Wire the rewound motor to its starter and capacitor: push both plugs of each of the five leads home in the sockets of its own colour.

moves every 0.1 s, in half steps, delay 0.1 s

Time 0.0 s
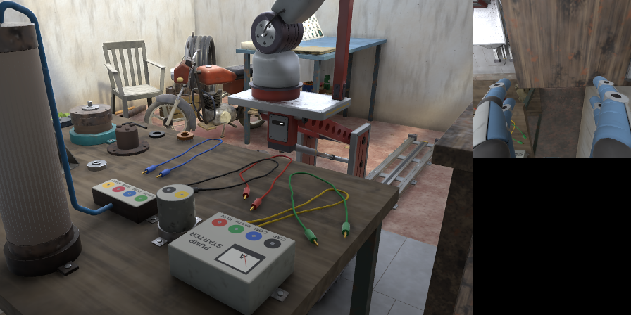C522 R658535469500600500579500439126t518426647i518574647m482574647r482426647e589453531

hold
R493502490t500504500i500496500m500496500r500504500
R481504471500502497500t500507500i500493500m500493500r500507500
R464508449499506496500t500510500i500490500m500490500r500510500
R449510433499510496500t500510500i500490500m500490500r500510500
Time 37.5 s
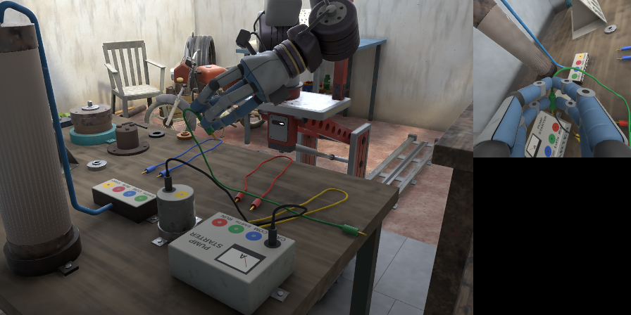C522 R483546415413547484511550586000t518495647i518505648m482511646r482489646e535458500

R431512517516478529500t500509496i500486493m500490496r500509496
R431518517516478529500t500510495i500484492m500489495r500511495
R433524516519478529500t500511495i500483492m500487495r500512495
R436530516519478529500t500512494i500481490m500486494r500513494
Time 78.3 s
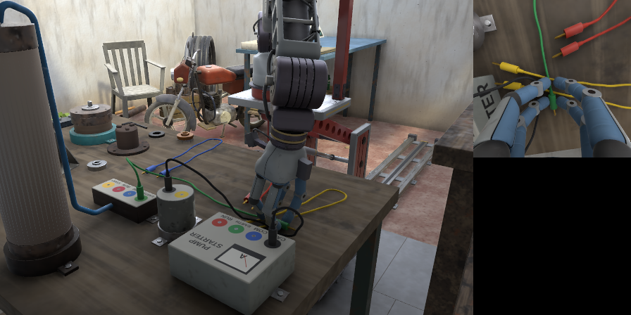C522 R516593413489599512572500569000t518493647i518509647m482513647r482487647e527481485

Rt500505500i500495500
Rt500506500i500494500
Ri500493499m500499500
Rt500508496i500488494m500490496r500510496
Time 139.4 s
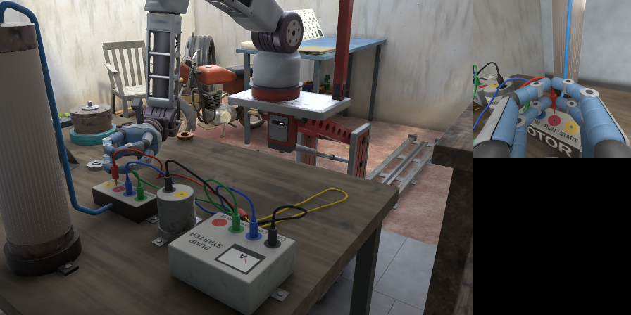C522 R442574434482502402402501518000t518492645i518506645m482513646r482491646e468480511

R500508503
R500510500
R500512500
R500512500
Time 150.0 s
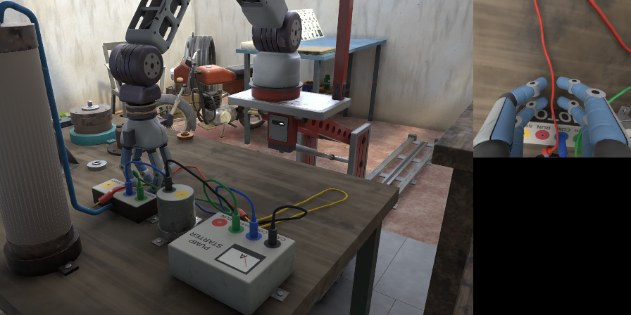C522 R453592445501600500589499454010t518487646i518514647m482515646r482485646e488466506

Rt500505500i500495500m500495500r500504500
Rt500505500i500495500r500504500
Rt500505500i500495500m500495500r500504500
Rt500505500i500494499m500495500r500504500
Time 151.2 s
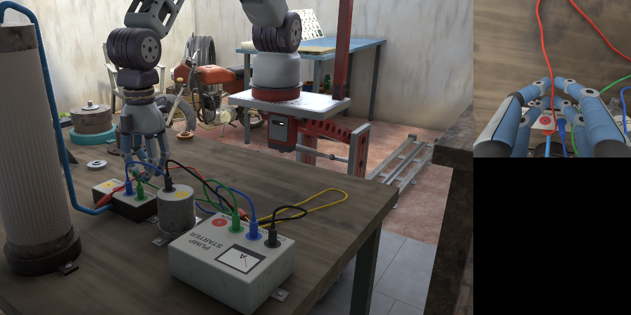C522 R452581446501600500589499454000t518494647i518509648m482505648r482494648e491459511

R502428517t500535474i500452459m500454459r500545460
R508434526t500533475i500453460m500455460
R517460542t500532476i500454461
R528490553
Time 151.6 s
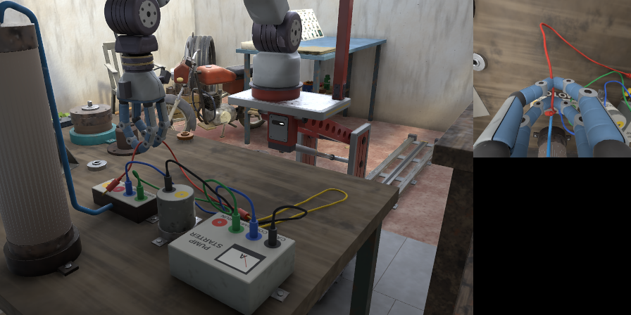C522 R453568449501600500589499454000t518498646i518507647m482504647r482495647e493452516

R532516558r500544462
R532524552i500453461
R525524539
R519516526
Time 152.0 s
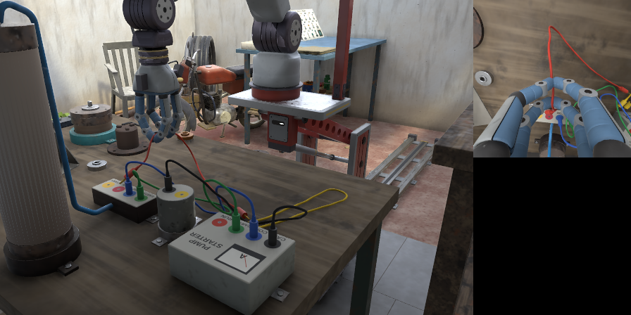C522 R460570461501600500589499454000t518498646i518507647m482504647r482495647e497445523

R509510513
hold
hold
hold
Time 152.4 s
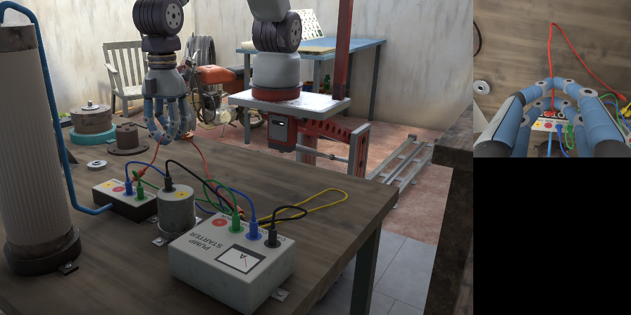C522 R462572464501600500589499454000t518498646i518507647m482504647r482495647e497445523

hold
R507506507
R514514515
R523524528
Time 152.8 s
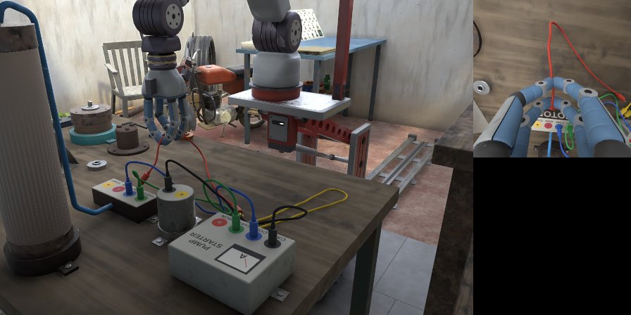C522 R463572465501600500589499454000t518498646i518507647m482504647r482495647e498444524

R528532536
R534534542
R534536542
R532538541
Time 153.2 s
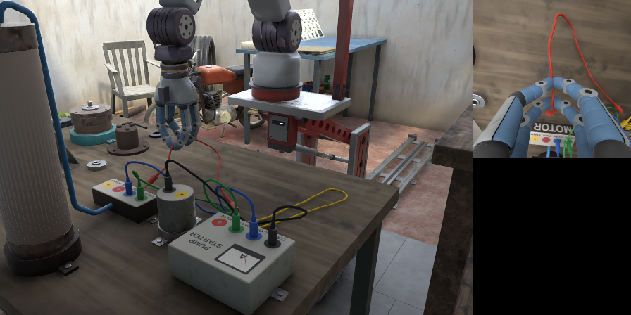C522 R469579472501600500589499454000t518498646i518507647m482504647r482495647e499443524

R530542538
R526548531
R520552525
R514544517
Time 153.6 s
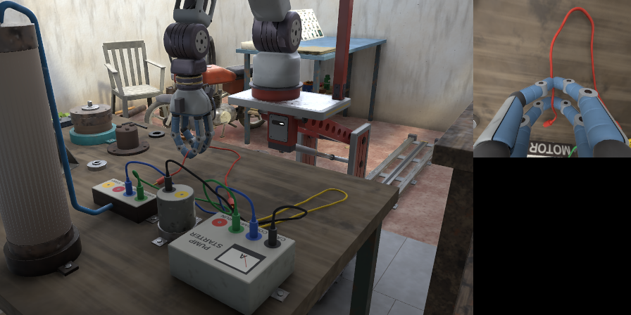C522 R475588479501600500589499454000t518498646i518507647m482504647r482495647e499445522

R507528510i500454462m500456462
R503514503t500522485i500464474m500466474r500533475
Rt500500496i500490492m500492492r500508493
Rt500484500i500510499m500513499r500487499
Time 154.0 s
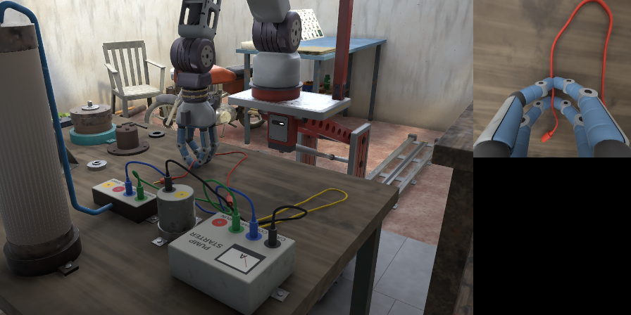C522 R476593481501600500589499454000t518497646i518507647m482504647r482495647e498447520

Rt500482501i500514500m500516500r500485500
Rt500483502i500517502m500514502
Rt500493501i500509501
Rt500499501
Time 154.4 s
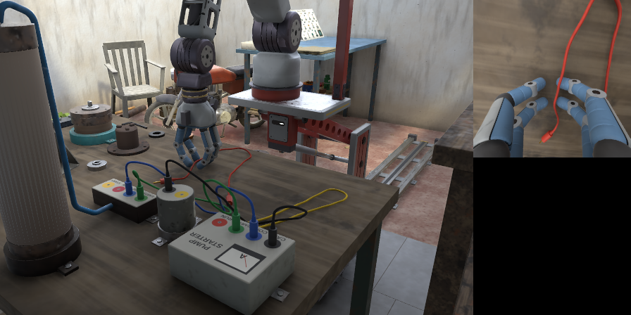C522 R476593481501600500589499454024t518479646i518519646m482518646r482482646e498447520

Rt500502500
hold
hold
hold
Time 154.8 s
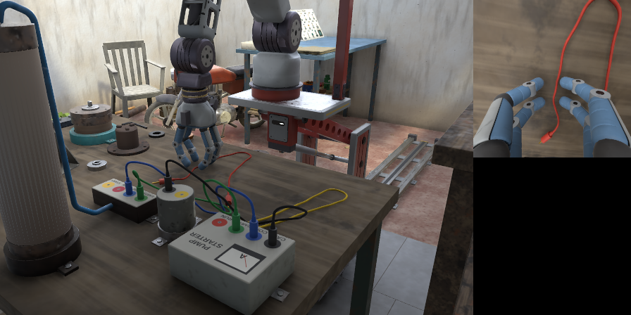C522 R476593481501600500589499454024t518480647i518520646m482520647r482480646e498447520

R500498500
R497490497
R493480490
R483474472501504499500
R472474458504508499500
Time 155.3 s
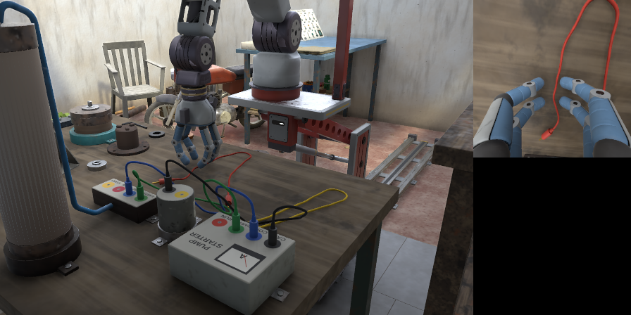C522 R475590479501600500589499454024t518480646i518520646m482520647r482480646e498446521

R461480443504512499500
R456486435501512499500
R456492432501512499500
R457496436503512500500
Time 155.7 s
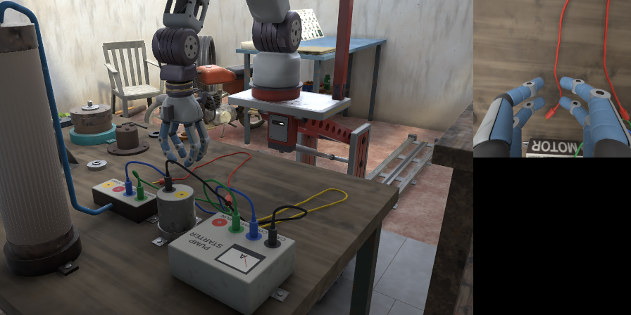C522 R468587469502600502585500448024t518480646i518520646m482520647r482480646e496449518

R465498448504512499500
R476500462503510497500
R488500478501506499500
R496500493
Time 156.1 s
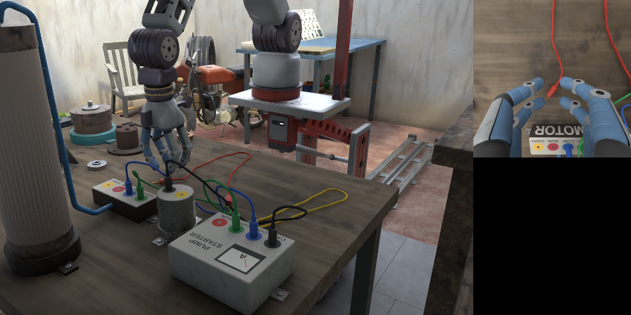C522 R461586459503600505581500441024t518480646i518520646m482520647r482480646e492456513

hold
hold
hold
R504504502500516500500
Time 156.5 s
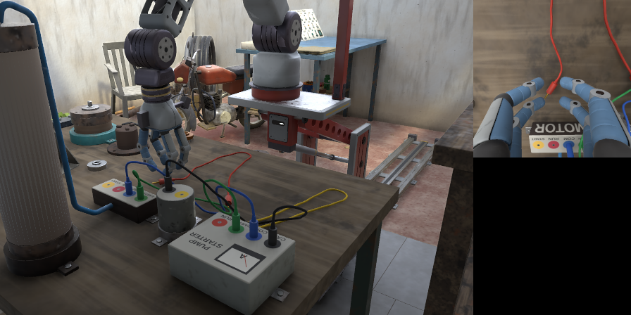C522 R460586458503600505580500440024t518480646i518520646m482520647r482480646e492457512

R510506505499532499500
R513510505500540497500
R510508505501540499500
R508512503501540499500
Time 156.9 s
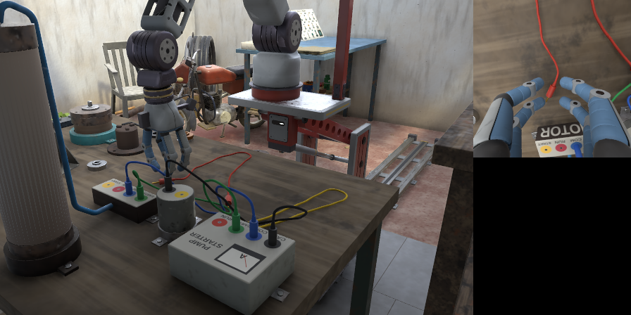C522 R462587458505600504568499427024t518480646i518520646m482520647r482480646e492456512

R508510503500540497500
R507514499502540496500
R506514497500538497500t500502500i500499500m500498500r500501500
R503522497501524499500t500505500i500496500m500495500r500504500
